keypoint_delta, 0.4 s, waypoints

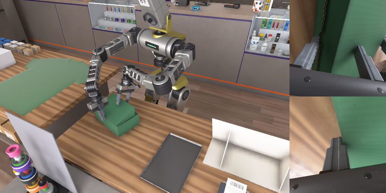R -286 817 933, 17 97 -19, 74 0 68, 0. L -173 777 1032, -27 93 -25, -68 -37 -63, 62. Base. Camera 892, -3 58 81, 100 4 0

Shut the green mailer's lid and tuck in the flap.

R500500500500500500500500500 L477503479555543551556490553 B500500500
